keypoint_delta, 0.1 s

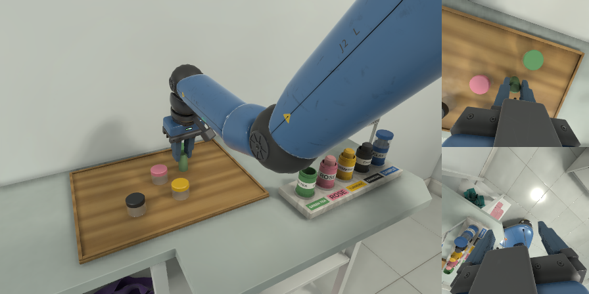R 664 270 692, 0 100 0, 97 0 -24, 94. L -102 415 668, -14 97 21, 84 0 55, 25. Base. Camera 475, 0 51 86, 100 -1 0

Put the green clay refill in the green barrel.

R500500500 L500489500496501498504501503 B500500500
